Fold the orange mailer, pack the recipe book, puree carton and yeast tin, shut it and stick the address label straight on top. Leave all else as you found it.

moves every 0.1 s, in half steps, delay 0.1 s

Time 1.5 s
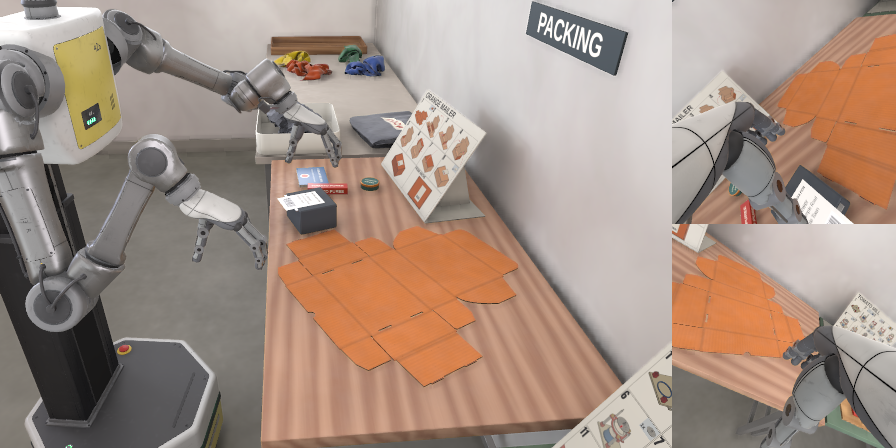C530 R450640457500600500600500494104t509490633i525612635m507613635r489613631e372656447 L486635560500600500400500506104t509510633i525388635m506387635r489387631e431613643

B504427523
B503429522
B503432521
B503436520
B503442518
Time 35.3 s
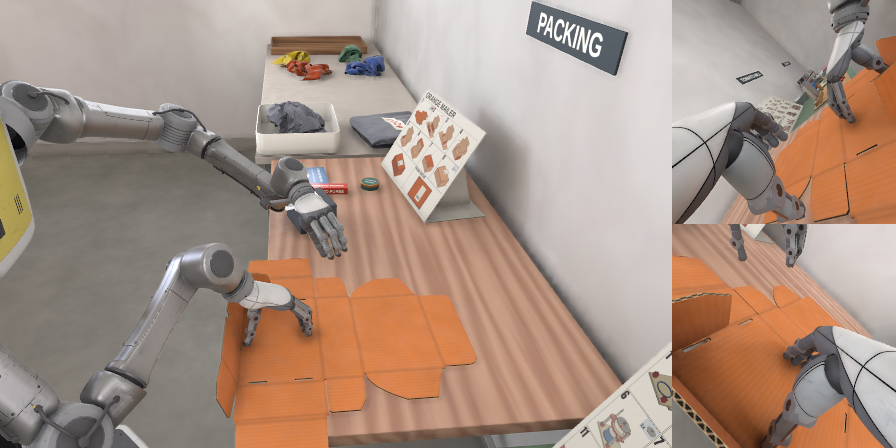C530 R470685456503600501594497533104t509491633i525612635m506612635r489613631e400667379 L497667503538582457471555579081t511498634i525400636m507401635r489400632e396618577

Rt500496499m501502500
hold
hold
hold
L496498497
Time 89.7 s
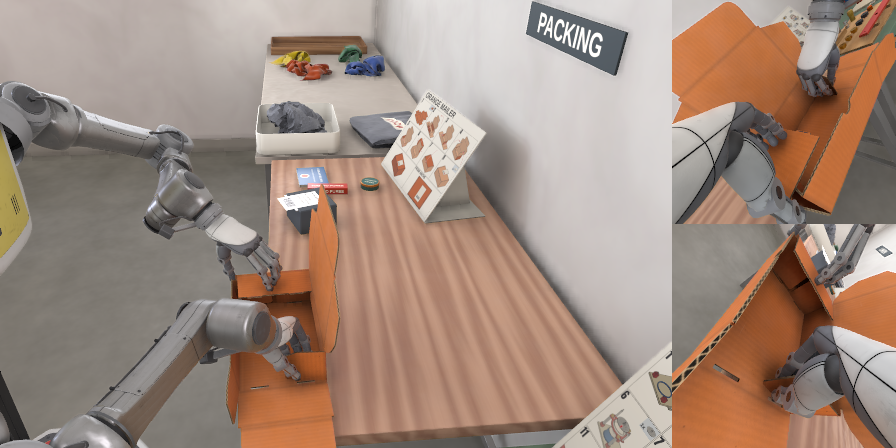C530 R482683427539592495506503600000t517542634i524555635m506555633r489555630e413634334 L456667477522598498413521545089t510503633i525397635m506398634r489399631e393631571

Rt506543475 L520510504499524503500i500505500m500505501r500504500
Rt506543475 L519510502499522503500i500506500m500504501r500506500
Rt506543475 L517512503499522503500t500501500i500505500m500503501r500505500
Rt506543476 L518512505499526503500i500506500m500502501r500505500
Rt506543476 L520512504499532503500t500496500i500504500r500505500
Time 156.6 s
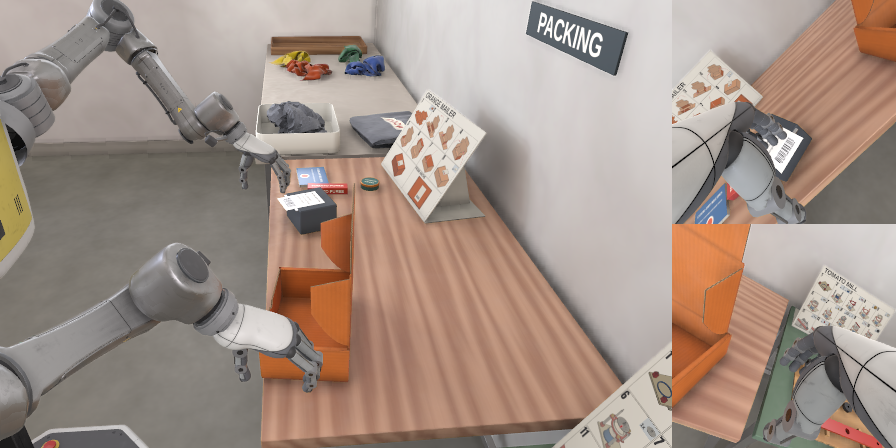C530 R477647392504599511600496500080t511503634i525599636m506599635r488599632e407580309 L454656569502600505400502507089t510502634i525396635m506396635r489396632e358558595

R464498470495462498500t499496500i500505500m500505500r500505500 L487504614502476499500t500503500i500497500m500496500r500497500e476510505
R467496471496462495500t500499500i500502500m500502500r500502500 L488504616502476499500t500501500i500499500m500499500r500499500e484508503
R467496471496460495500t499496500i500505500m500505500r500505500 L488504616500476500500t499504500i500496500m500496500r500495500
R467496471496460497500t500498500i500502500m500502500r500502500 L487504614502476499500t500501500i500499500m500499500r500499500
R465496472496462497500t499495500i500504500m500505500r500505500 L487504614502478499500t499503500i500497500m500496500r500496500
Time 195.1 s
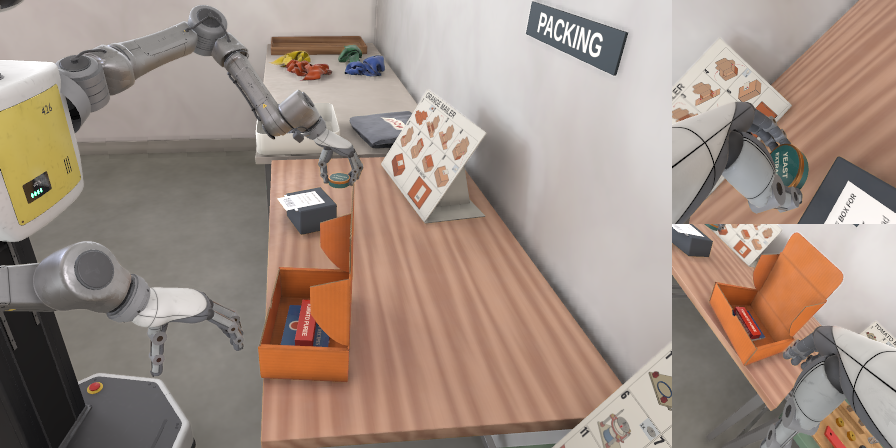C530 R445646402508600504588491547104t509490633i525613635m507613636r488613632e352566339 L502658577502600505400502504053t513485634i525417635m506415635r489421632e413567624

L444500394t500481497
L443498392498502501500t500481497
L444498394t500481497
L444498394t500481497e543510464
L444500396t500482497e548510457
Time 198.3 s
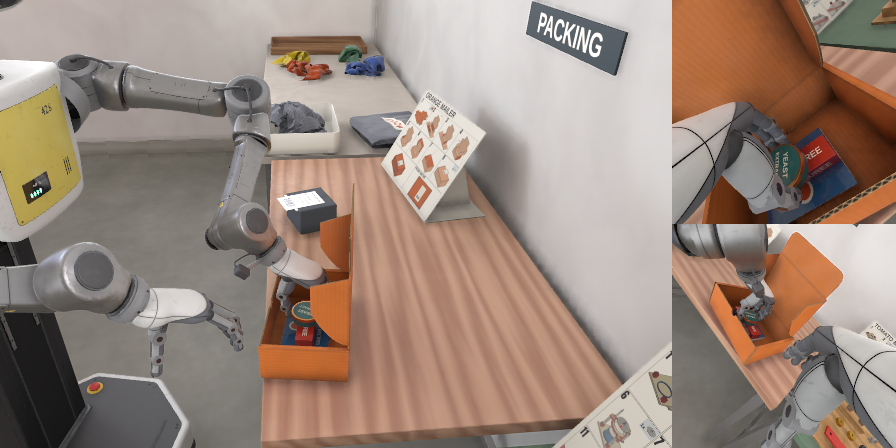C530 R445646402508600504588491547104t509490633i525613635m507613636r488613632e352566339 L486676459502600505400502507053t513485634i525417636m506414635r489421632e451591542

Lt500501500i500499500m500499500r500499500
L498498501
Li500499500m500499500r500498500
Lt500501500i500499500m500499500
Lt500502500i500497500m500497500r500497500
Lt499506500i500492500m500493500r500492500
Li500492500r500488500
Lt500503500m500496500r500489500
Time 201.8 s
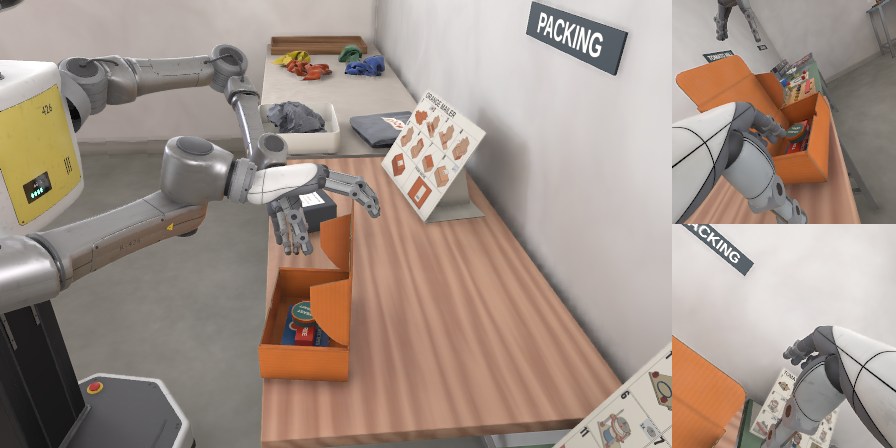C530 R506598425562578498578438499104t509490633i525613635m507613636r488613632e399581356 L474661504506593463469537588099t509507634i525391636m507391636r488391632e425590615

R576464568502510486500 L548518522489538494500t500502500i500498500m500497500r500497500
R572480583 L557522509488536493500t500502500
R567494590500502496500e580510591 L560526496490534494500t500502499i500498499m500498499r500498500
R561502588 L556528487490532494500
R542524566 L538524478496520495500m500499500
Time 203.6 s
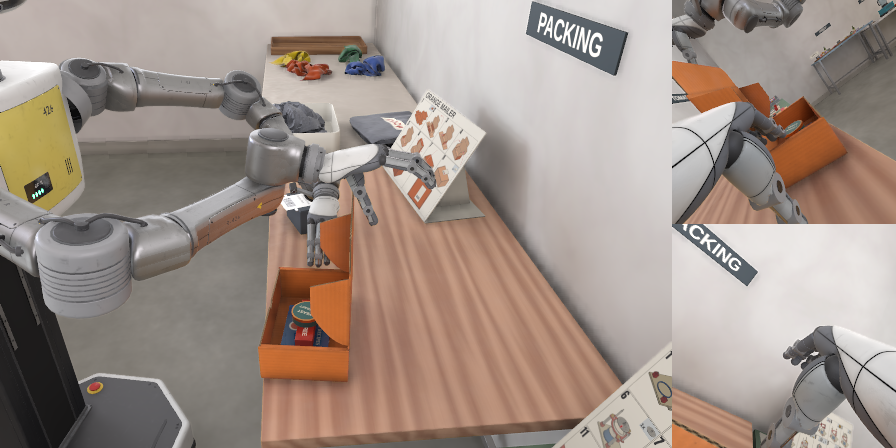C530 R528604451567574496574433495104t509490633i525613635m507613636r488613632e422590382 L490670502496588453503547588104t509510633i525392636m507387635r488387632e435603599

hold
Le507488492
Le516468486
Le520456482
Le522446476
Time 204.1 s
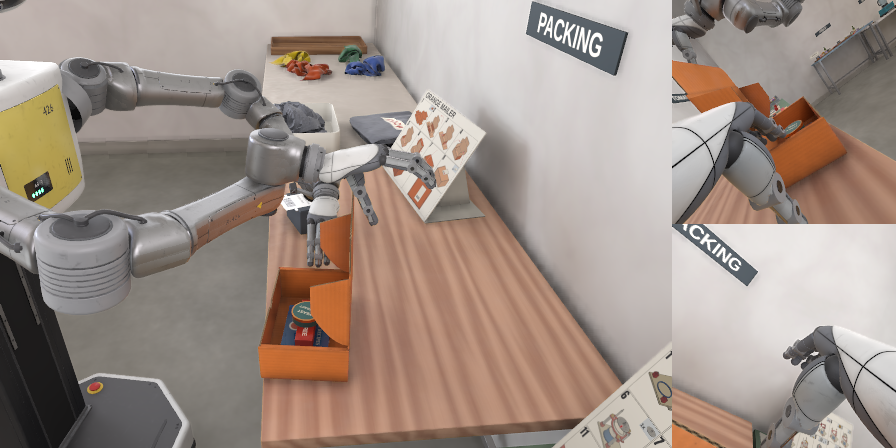C530 R528603451567574496574433495104t509490633i525613635m507613636r488613632e422590382 L490670502496588453503547588104t509510633i525392636m507387635r488387632e436601598

Le524444471
Le524446467
Le525446459
Le526448457
Le519464465
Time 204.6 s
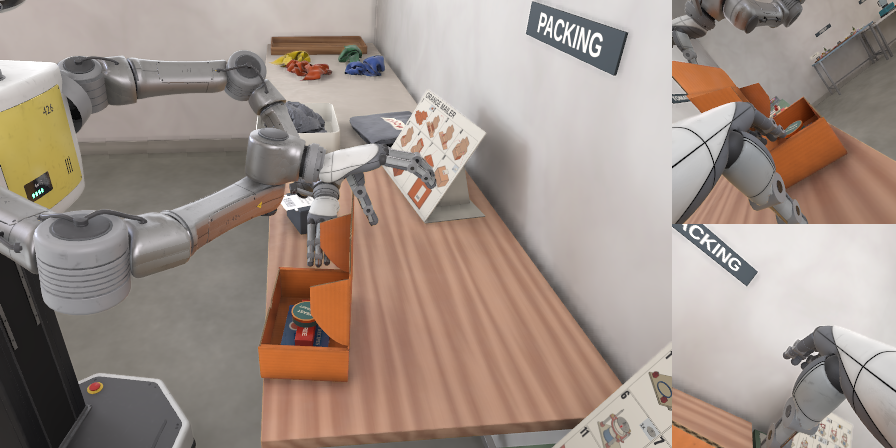C530 R528603451567574496574433495104t509490633i525613635m507613636r488613632e422589382 L490670502496588453503547588104t509510633i525392636m507387635r488387632e441587592

hold
hold
hold
hold
L496510502
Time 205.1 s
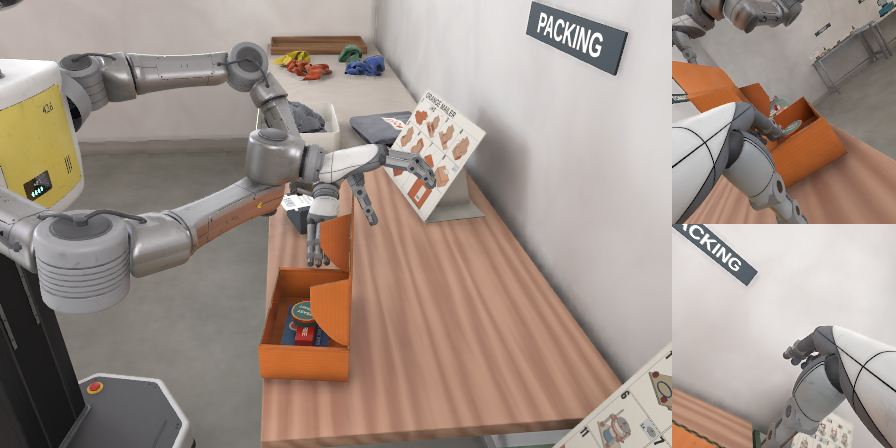C530 R528603451567574496574433495104t509490633i525613635m507613636r488613632e422589382 L490670502496588453503547588104t509510633i525393636m507387635r488387632e443581589

R495496498 L495524503
R478496501 L494532505500498500500
R458496504 L495530504i500496499
R436498506499498503500 L495526503i500498499
R423502505 Lm500505501
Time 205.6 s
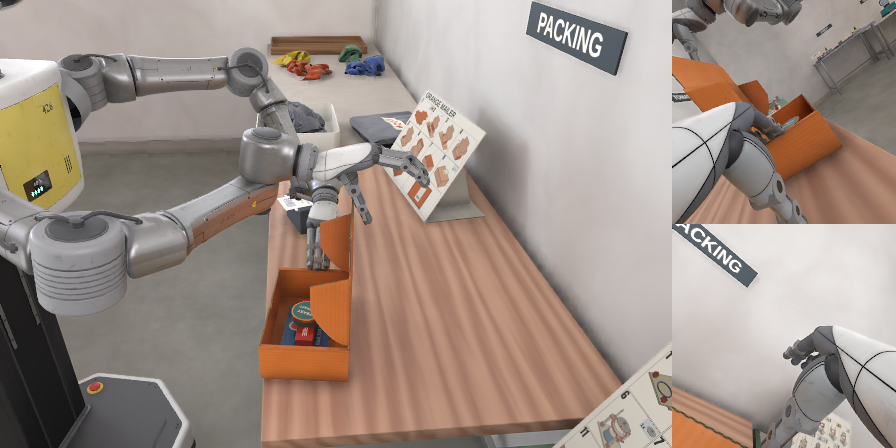C530 R524603451567574496574433495104t509490633i525613635m507613636r488613632e421590381 L490674503497587451502549587104t509510633i525386634m507383635r488387632e443585589

R418508503501498506500e484498475 Li500504501m500507501
R417516502501500511500 L496516497i500505502m500509502r501501500
R418524503500500513500 Lm500510502
R420530504501500515500 Li500506502m500511502r501502500
R425538504501500515500e486510484 Li500507502m500512502
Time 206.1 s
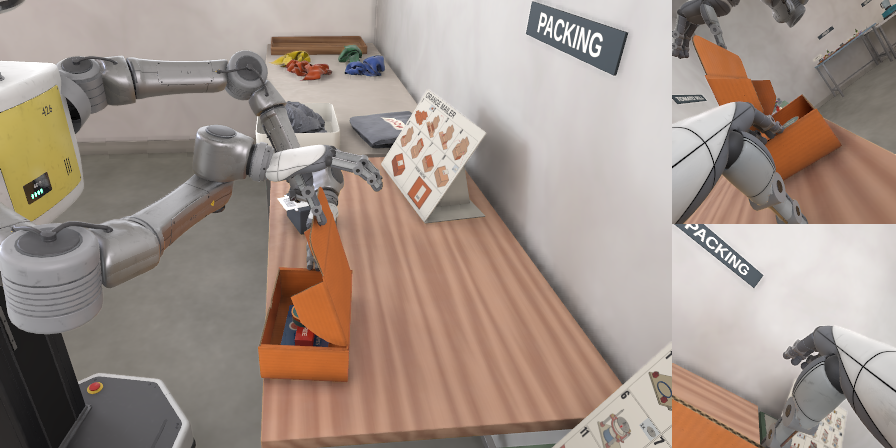C530 R503606453563578496577437496104t509491633i525613635m507613636r488613632e416590374 L490674504497586450503550586104t509510633i525384633m507382634r489386631e442587589

R427544504501500515500e488512488 Li500508503m500513503
R433550503501500515500t500497499e492514493 Li500509503m500513503
R437558503501500517500e492522493 Li500510503m499514503
R442562503501500515500e491528495 Lm499515503r500501501
R445564501500500513500t500496499e489534496 Li500511503m500515503
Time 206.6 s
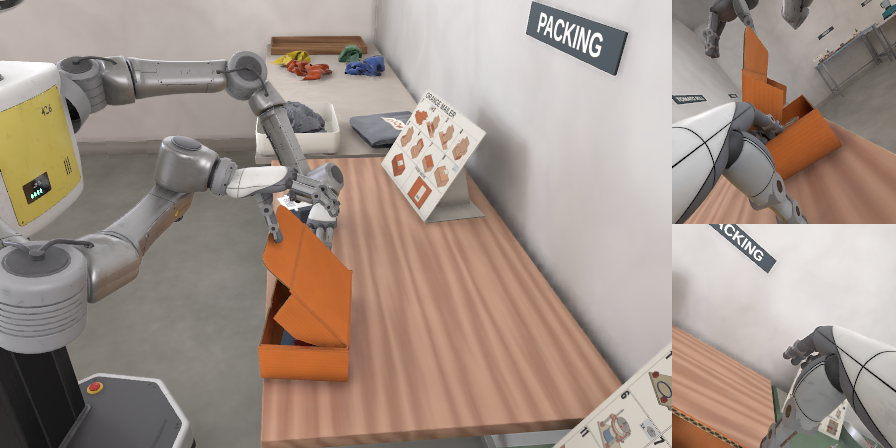C530 R485618454553585497585447495104t509491633i525613635m507613636r488613632e413595371 L490674503497586450503550586104t509510633i525384634m507383634r489387631e442588589

R448570502e489544501 Lm500515502
R453572502500500504500e488546497 L496514500i499511503m500516502
R457574503 L496492497
R463576502 L499466494i499511503m499516502e506460493
R470566503t500498499 L521438488512500501500m499514502e510436475
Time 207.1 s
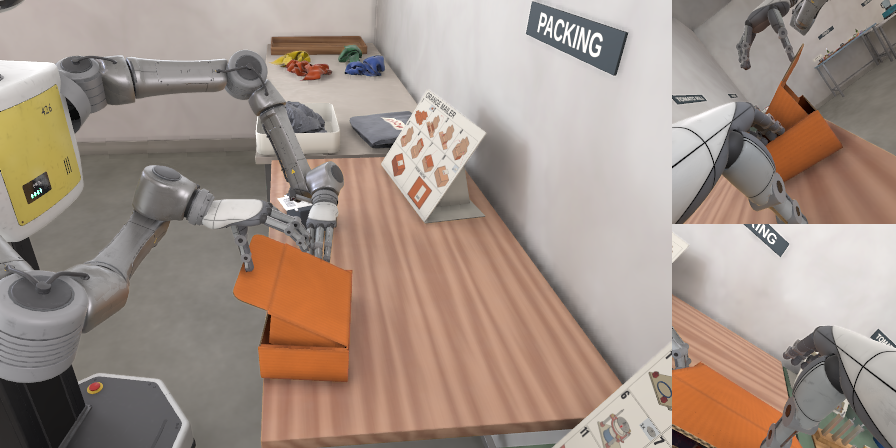C530 R471638455548588497588452495104t509489633i525613635m507613636r488613632e408609370 L490672503497587451502549587103t509510633i525391636m507390636r489388632e443584589

R478554501 L543420480515498499500i500499500m500503501r500499499e515436462
R482548500 L559432448524496500500i501493498m500490499e526448428
R487548500 L562456420532496503500i501492498m501488498e533464396
R493542499 L557474396537496503500m500490498e536480370
R495532498t500500499 L545486388538494500500e529494369
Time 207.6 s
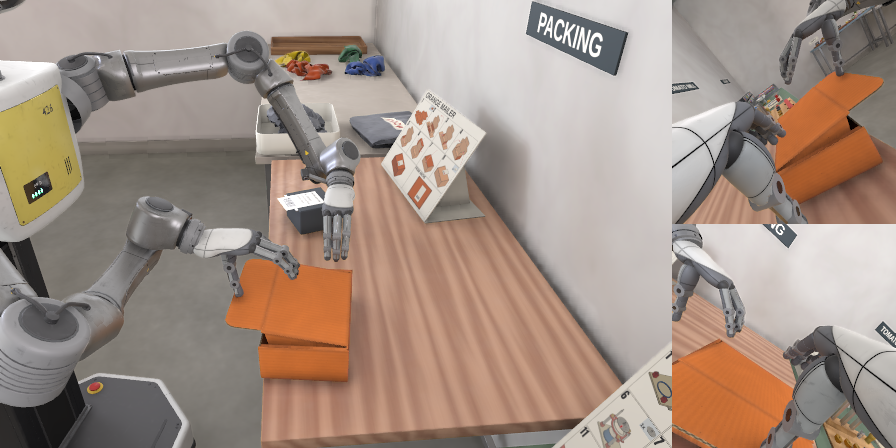C530 R467651455547588497588452495104t509489632i525613635m507613636r488613632e406616370 L501659494497594465500535594103t509510633i525390635m506392636r489387631e447573577

R495518498t500501500 L529498383536494501500m500498500e519508365
Rt500502500 L516502384533494500500e512518362
Rt500503501 L505510394526494499500e505532378
R498498501500500500500t501504501 L502516411517496499500e499550403
Rt501504501 L496520435509498500500e497554433
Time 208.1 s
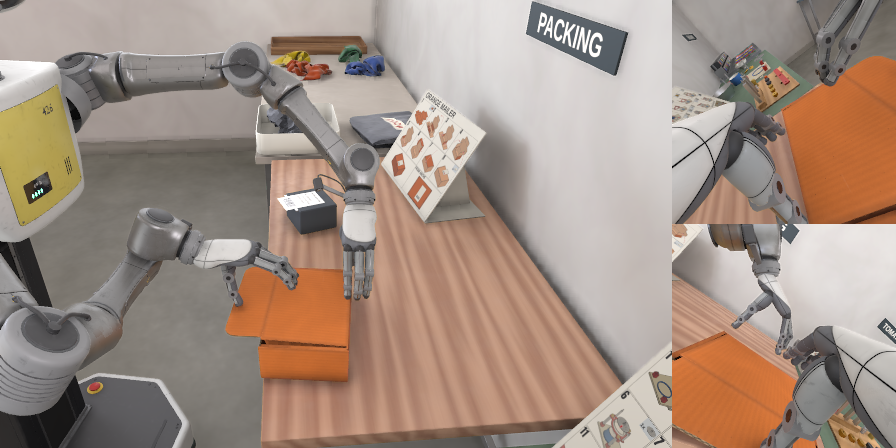C530 R466655455547588497588453495104t509490632i525613635m507613636r488613632e405618370 L509659466496600494495505600104t509510633i525388635m506387635r489387631e451573544

L494516459e497546457
L495508480e499530478
Le500520491
hold
hold
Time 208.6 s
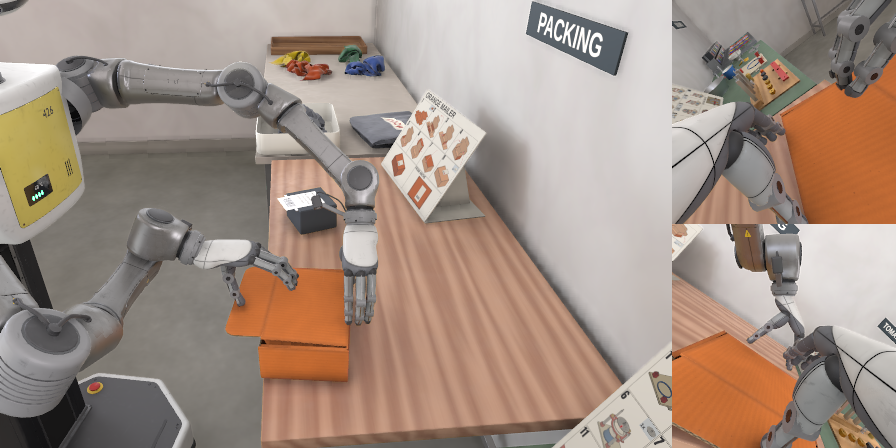C530 R466656455547588497588453495102t509494633i525613635m507613636r488613632e405619370 L508663456496600499495501600104t509510633i525388635m506387635r489387631e451581534

hold
hold
R500498504 L496498506
R500500504 L497498508
R500500504
hold
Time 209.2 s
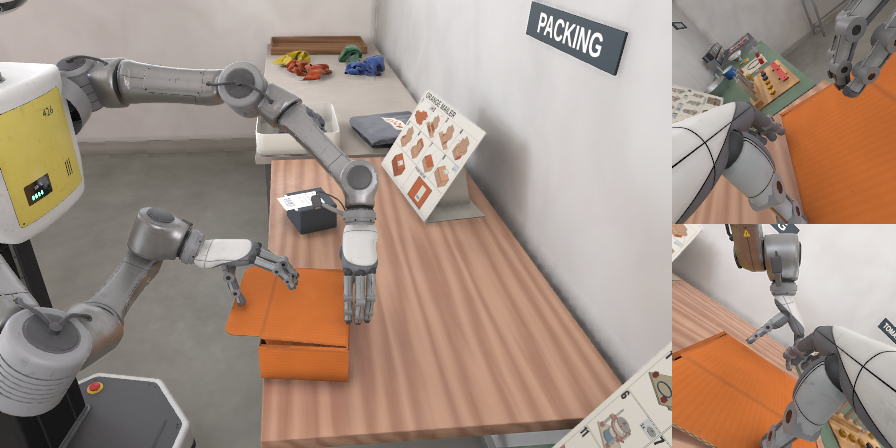C530 R467655455547588497588453495102t509494633i525613635m507613636r488613632e405619371 L508662456496600498495501600104t509510633i525388635m506387635r489387631e451581535

hold
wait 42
L496508502
R499500503 L496520502
R497514504 L496526502
R497530504e494514505 L496522502
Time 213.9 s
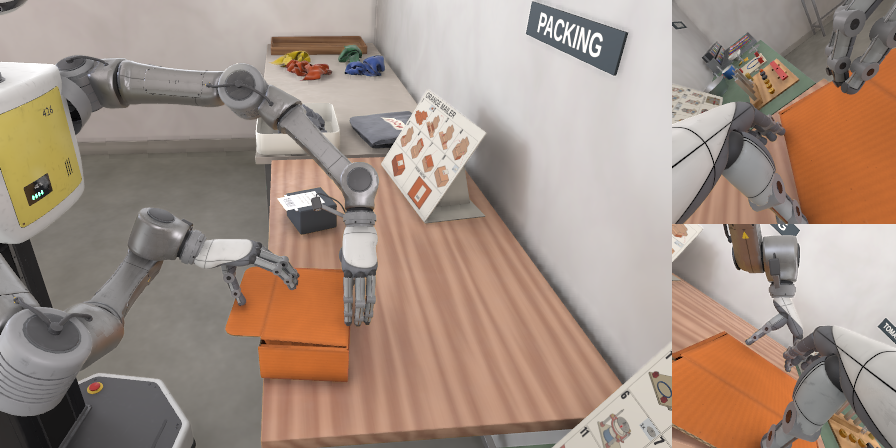C530 R467656455547588497588453495102t509494633i525613635m507613636r488613632e405619371 L508665457496600498495501600104t509510633i525388635m506387635r489387631e451583535

R496538502499502498500e492518506
R503540501e492522506 L495516504t500498501i499500500
R509542500501500497500e494520505 L497516504498502501500
R513542500501500497500
R515540499499500494500 Lt500497501
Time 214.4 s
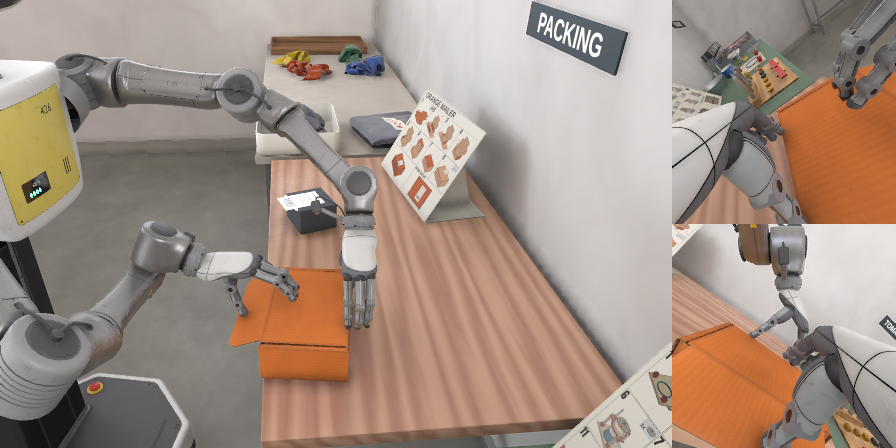C530 R467664455548588497588452494100t510496633i525613635m507613636r488613632e404623372 L508666456497600499495501600104t509512633i525387635m506387635r489387631e450584534

R513538500499500487500
R506536499498500477500
R500534500499500470500 Lt500497501
R498536501499500470500e484540512 Lt500497501i501500500
R504536500499500474500e488532512 Lt500497501i501501500
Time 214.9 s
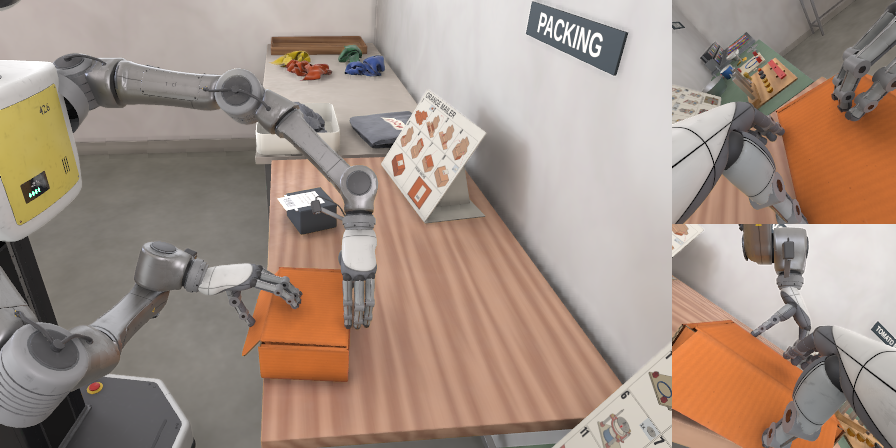C530 R468669455560580496580440495097t510499634i525613635m507613636r488613632e400630374 L508665457497600499495501600104t509511633i524387635m506387635r489387631e450585533

R519520498499502489500e499512507 Lt501496501i502501500
R529502495502502504500e508492503
R538488496502502510500e515478499
R538478496501502513500e519468498 L496516502498500501500i502501500
R538470496501500517500 Lt501494502i502503501
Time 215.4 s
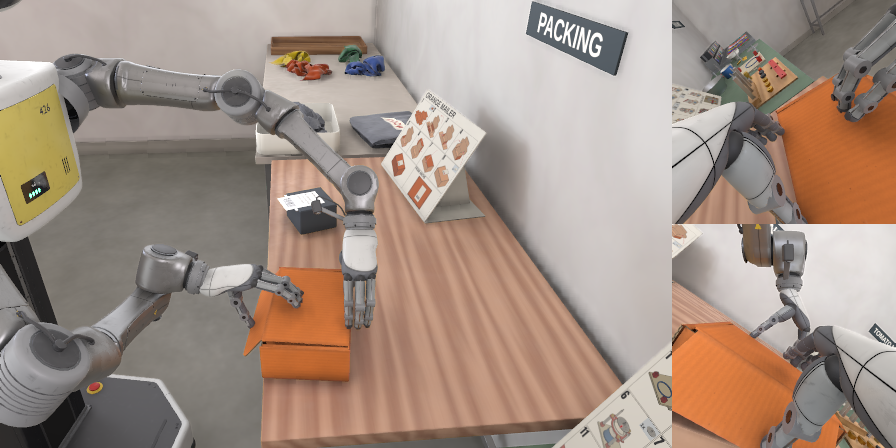C530 R470669456557582497582443495104t509491632i525613635m507613636r488613632e402628374 L509666457497600499495501600104t508512632i524387634m506387635r489387631e450585533

R536462496502500523500 Li502505501
R536462496501500526500 Lt501493502i502506502
R537464498501500526500 Li502508502
R539472497500500520500 Li502510503
R537478498500500513500e522460505 Lt501492502i502512503
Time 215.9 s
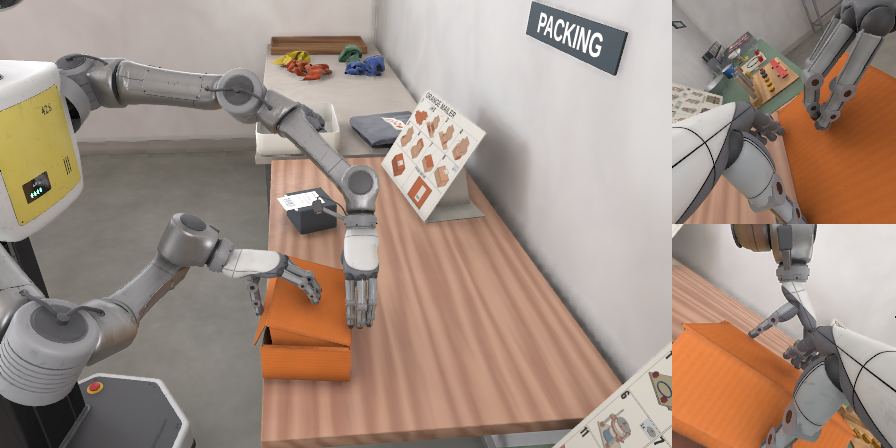C530 R478662455537593498593463493104t509490632i525613635m507613636r488613632e408616373 L509665456497600499494501600104t508512632i524387634m506387635r489387631e450584533

R525488497501500506500 Lt501491503i502513504
Li502514503
Lt501490503i502514503
Lt501489503
R506494499
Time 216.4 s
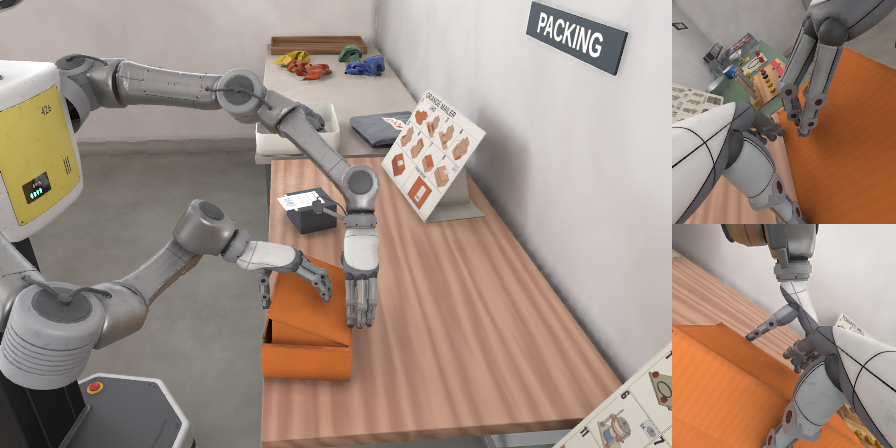C530 R482660455530595498595470493104t508488632i525613635m507613636r488613632e411611374 L509665456497600498494502600104t508513632i524389635m506387635r489387631e450584534

R504484500499498498500 Lt502488503
R504472500 Li503513503
R508470498499498498500 Lt502487503
R513478499 Lt502487504
R511488499
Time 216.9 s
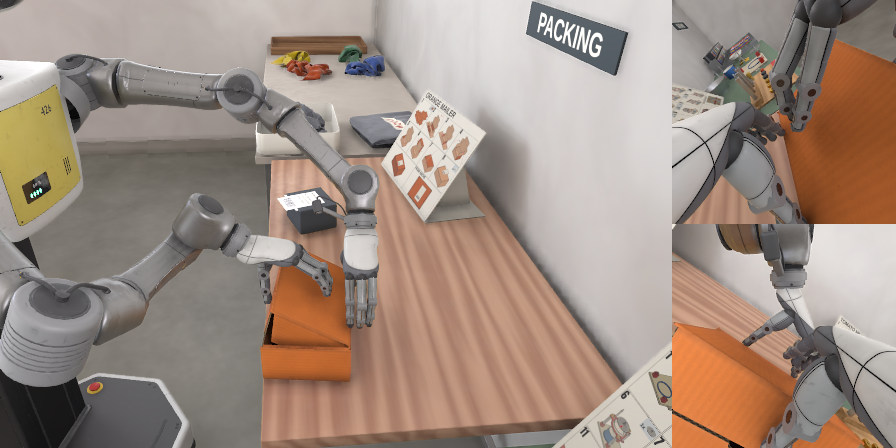C530 R483655454531595498595469494104t509490632i525613635m507613636r488613632e412609373 L509665456497600498494502600104t508512632i525389635m506387635r489387631e450584534

Lt502487504
Lt502487503
Lt502487503
R502500499500498500500
R504514498501498506500
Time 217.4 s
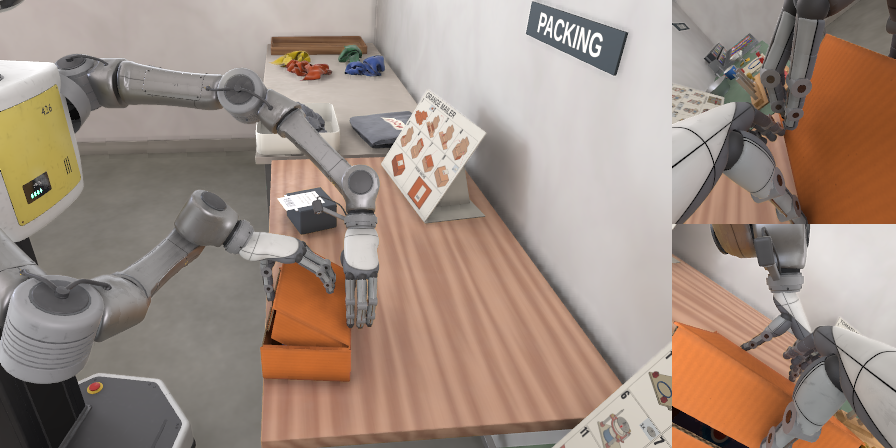C530 R483655454531595498595469494104t509491633i525613635m507613636r488613632e412608374 L509665456497600497494503600104t509509632i525389635m506387635r489387631e451584534

R508528498500500513500
R508536498501500515500
R508534498501500517500e509496509
R510530498500500524500
R510520498501498530500 L491514504t501491503
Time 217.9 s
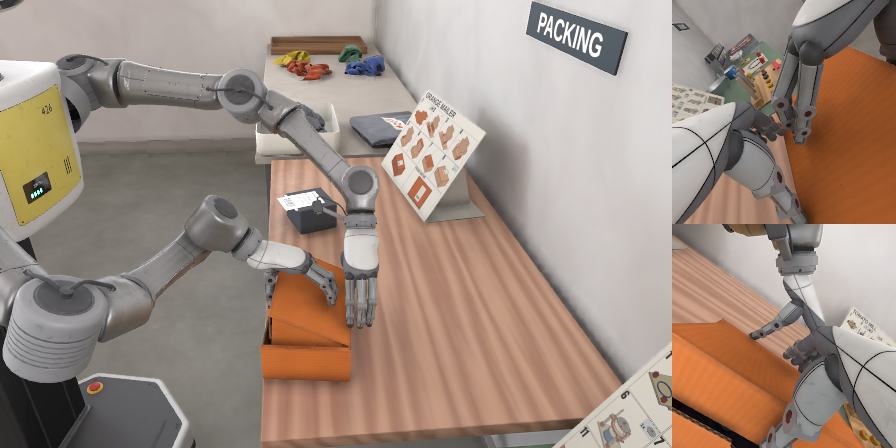C530 R484662454520598499598480494104t509491633i525613635m507613636r488613632e413609375 L509665456497600497494503600104t509509632i525389635m506387635r489387631e451584534

R510510498501500522500 L501490511503500501500t501494502
L510462522t500497501
Ri500498501 L515442550499496498500t500502499e505460553
Ri500496501m499495501 L509432580497494493500t499506499i499494499e507444590
Rm499494502 L497434601495492489500i498488497
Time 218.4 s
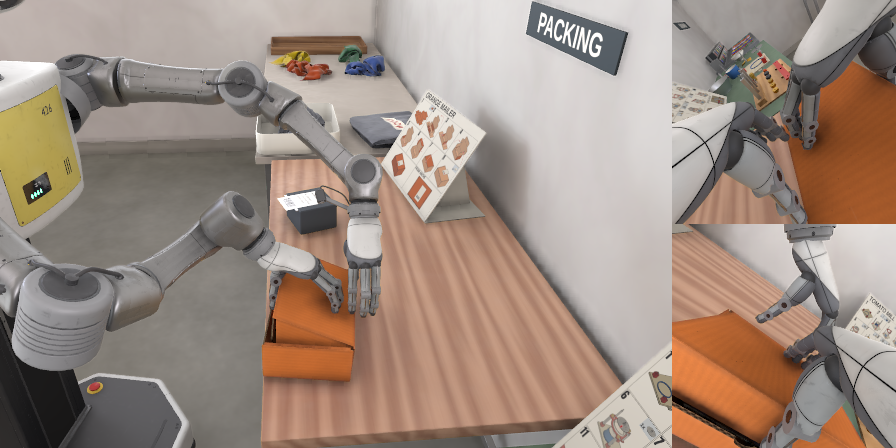C530 R485663454509600500599491495104t509491633i525615634m507617634r488614631e415606376 L511659461497600498493502600095t509505634i527402638m506387635r489387631e451579539

Ri500495502m499493502r501500500 L479440601495494489500i498488497
Ri500494502 L451446578494494492500i499493498
Rm499492502 L422450554
Ri500494502m499491502 L403452534
Ri500494502 L399458521500500500500
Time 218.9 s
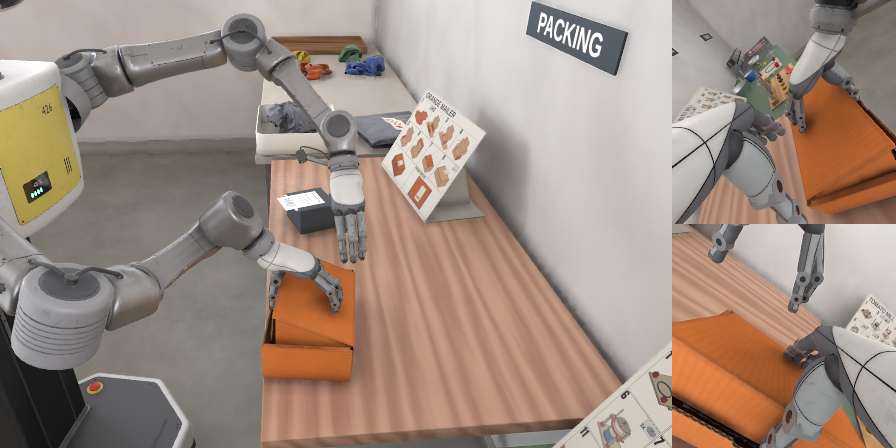C530 R485663454509600500599491495104t509491632i525615634m507616634r489614631e414606376 L503644482506600493488508599104t509510633i525388635m506387635r489387631e447560569

Ri500493502m499491502r499500500 L408484512
Rm499490502 L425514509
Ri500493502 L447542505
Rm499489503 L466558503
Ri500492502 L474562501
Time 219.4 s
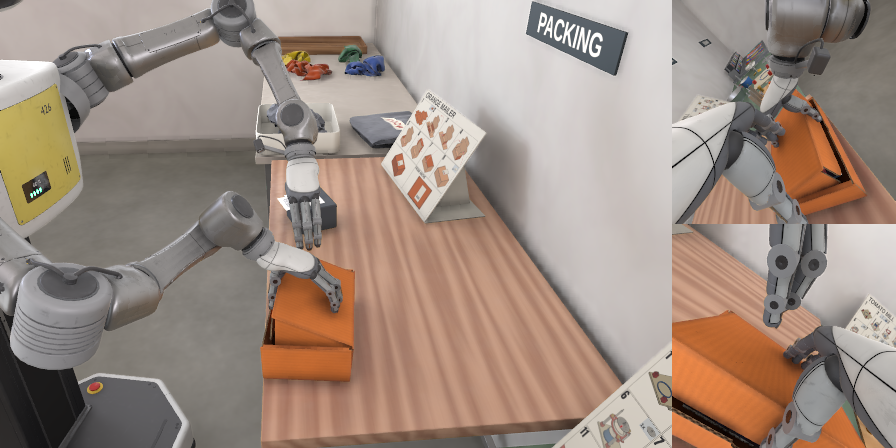C530 R485663454509600500599491495104t509490632i525614634m507615635r488614631e415606376 L482643486507600493488508599104t509510633i525388635m506387635r489387631e441552580

R497510499m499488503 L474558501
R488508499501500506500 L476552500
R479504499500500504500 L478550499
R478498499500500504500i499491503m500487502 L480558500
R479490499500500504500i499490502m500487501 L487556500
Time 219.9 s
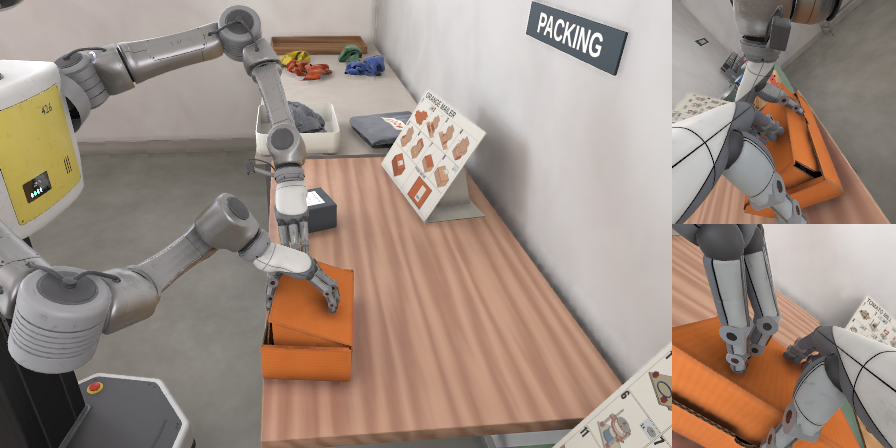C530 R483664455511599500599489495104t509490632i525610635m506613636r488614631e413607375 L476658487506599492488509599104t509510633i524387634m506387635r489387631e444564582

R479486499i500498501 L491544500
R478484501501500502500i500506499m500505499 L493532499
R480486500500500500500t500497500i501508498m500509498 L496524500
R483490501i500505498m500509498 L497516499
Rt499497500m500505499 L498510501
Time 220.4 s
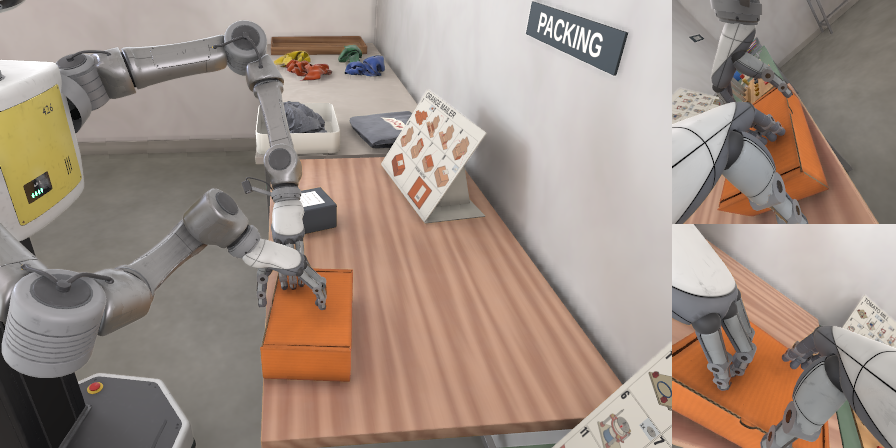C530 R479661454511599500599489495099t509493633i525609636m506608636r488614631e412606374 L475667486506600493488508599104t509510633i525388635m506387635r489387631e445569581

L498508501503500501500
R500500500
Lm500501501
hold
hold
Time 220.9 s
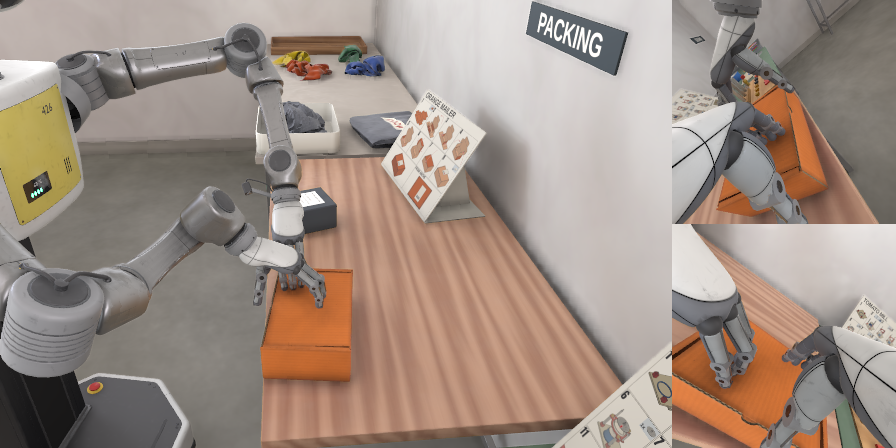C530 R478661455510599500599490495104t509490633i524607636m506613635r488614631e412606373 L475667486507599492488509599104t509510633i525388635m507387634r489387631e445570582

Lm500501502
R499498498
hold
L498508501
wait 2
R497478499e504484498 L498492501
R499458498500498500500t500502501i501503499m500498500r500498500e503470492 L498472505m499502501r500501500
R505448491499488498500t500505501r500497500e497460484 L497440526502496499500
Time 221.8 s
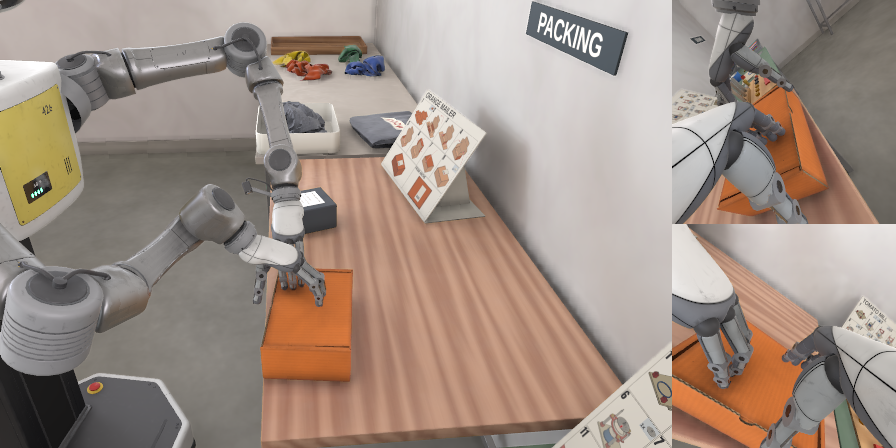C530 R478658454510599500599490495104t509490633i524607636m506612635r488613631e412605373 L475666487506599492488509599104t509510633i525388635m507387636r489387631e445570582

R506454484497478499500t500512503i500499501m500497501r500495500e488458475 L490420549500490496500t500497501i500503501m500501500r500502500
R507468481498472501500t500502500i500502499m500497500r500498500e481462469 L482434561496480491500t500496501m500499499r500503500
R511482481498470501500t500500499i500501499m500495500r500496500 L478462561492472488500t500488503i500508502m500502500r500505500
R515494480498470501500t500497498i500499499r500496500 L476486558491468485500t500497500i500503500m500502499r500503500
R515496480498470501500t500502499i500496499m500495500r500495500 L476494553491466485500t500498499i500503499m500504499r500504500
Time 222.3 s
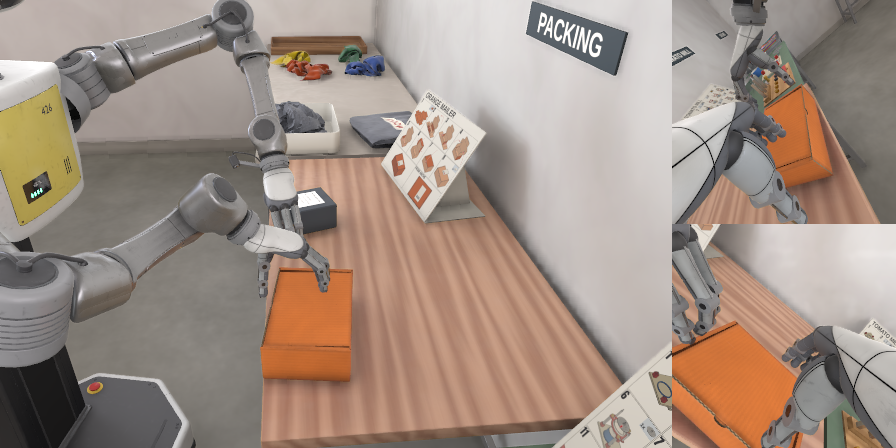C530 R480650450510599500598490516095t510496634i525608636m506607635r488608631e409595367 L472652499515598490473514595095t510503635i525394636m506389636r489391631e437557594

R514498478498470501500t501504500i500496500m500495500r500495500 L475498549491466485500i500501499m500504499r500504500
R511496477498470501500t501505500i500495500m500495500r500495500 L472498549491466485500t500499499i500503500m500505500r500505500
R511498477498468501500t500504500i500498500m500499500r500495500 L472498549490466483500t501496500i500504500m500506500r500505500
R512498479498470501500t500512501i500492501m500497500r500495500 L472498549490466483500t501495500i500505500m500506500r500505500
R513498481498470501500t500501500i500499500m500498500r500499500 L474498548490466483500t501495500i500504500m500505500r500504500
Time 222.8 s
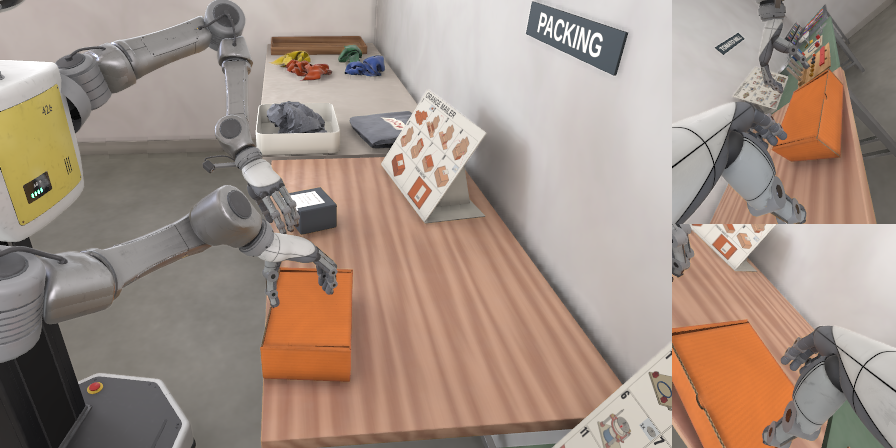C530 R484650445509600501590492543084t511501634i525601635m506601635r488600631e405589362 L467651512532594488449528581086t510500634i525398636m506397635r489398631e428560609

R513496481498470501500t500503500i500497500m500495500r500497500 L474500548491466485500t500493500i500503500r500505500
R512496479498470501500t500502499i500498499m500495500r500495500 L474500548491466485500t501478500i499512501m500507500
R512496479498470501500i500497500m500495500 L473500546490466483500t500498500i500502500m500503500
R512496479496470502500t501504500i500496500m500495500r500495500e509456509 L475500545490466483500t500500499i500503500m500505500r500504500
R512496479496470502500t501505500i500495500m500495500r500495500e514456516 L475500545491466485500t500496499i500501499r500506500
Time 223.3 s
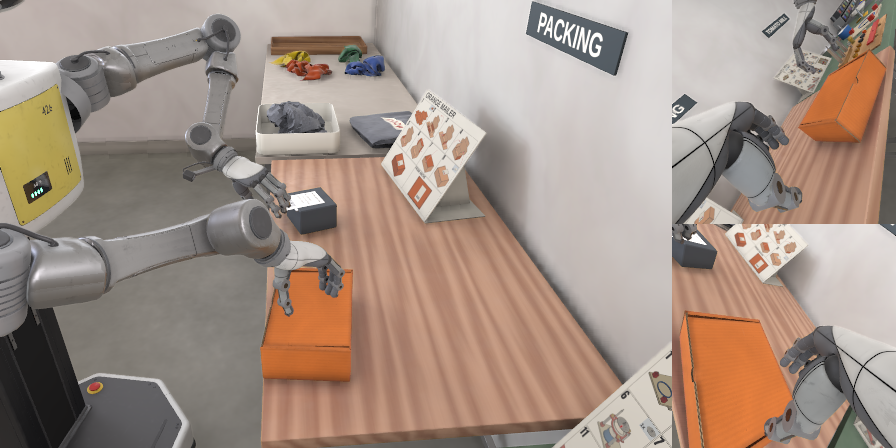C530 R488649440508600501575494565071t512508634i525596635m506595635r488594631e404581361 L461651525549587492432544559065t512487634i524407636m506404635r489404631e421570618

R512496479498470501500t501505500m500495500r500495500e515460517 L476500547491466485500t502477497i500511499m500507499
R512498479498470501500t501505500i500495500m500495500r500495500 L476500547491464482500t500499500i500500499m500502500r500502500e494566510
R512496479496470502500t501504500i500495500m500495500r500496500 L475498545491464482500t499504500i501501500m500504500r500503500
R511496481496470502500t501504500i500495500m500495500r500495500 L475500545491466485500t499508501i500501500m500504500r500505500
R511496481496468502500t501504500i500495500m500495500r500495500 L478502543490466483500t500500501i500505501m500505501e490570507
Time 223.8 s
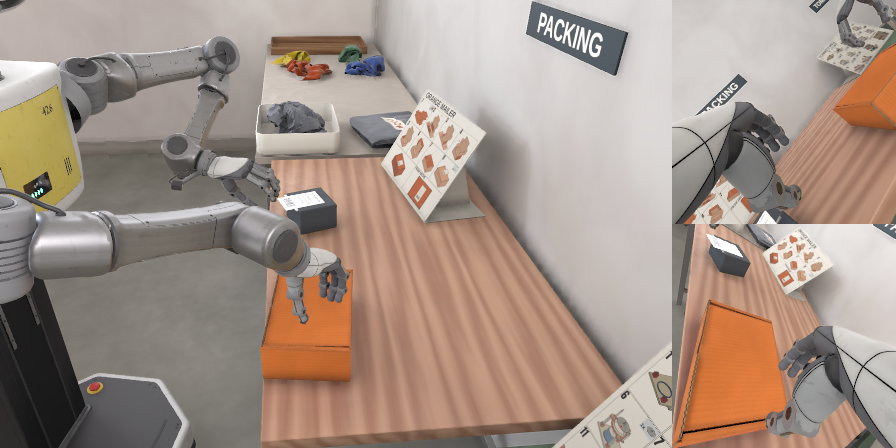C530 R491649434506600500555496583056t513515634i525588635m506587635r489587631e406573364 L455650537561579501425558532058t513484633i525410635m506410635r489410631e418584622

R510496480498468501500t501504500i500495500m500495500r500495500 L480504542491466482500t501496500i500505500m500504500r500505500e478590506
R510496480498470501500i500495500m501495500r500496500 L483508543491464482500t501496500i500505500m500504500r500505500e471596509
R510496480496470502500t501503500i500495500m501495500r500495500 L485510544490464483500t501496500i500505500m500505500r500505500e466592507
R512498479496470502500t500503500i500495500m500495500r500496500 L488512545490464483500i500505500r500504500e464586504
R513498481498470501500t501503500i500495500m500495500r500495500 L492516544490466483500t500497500i500505500m501505500r500504500e459584502
